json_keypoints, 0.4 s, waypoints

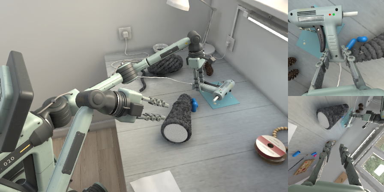R 460 336 261, 38 73 -57, -4 62 78, 26. L 449 765 79, 24 0 -97, 1 -100 1, 36. Camera 687 -90 718, -43 64 -64, 84 53 -4
{"right": {"points": [414.7, 247.8, 328.5, 461.0, 321.3, 242.6, 459.3, 350.0, 278.5]}, "left": {"points": [419.8, 765.7, 194.9, 449.2, 737.4, 78.7, 448.5, 793.2, 78.3]}}

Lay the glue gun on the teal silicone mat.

{"right": {"points": [414.8, 247.9, 328.2, 461.1, 321.5, 242.3, 459.4, 350.1, 278.2]}, "left": {"points": [418.2, 765.7, 154.4, 448.4, 755.2, 38.3, 448.1, 775.2, 38.2]}}
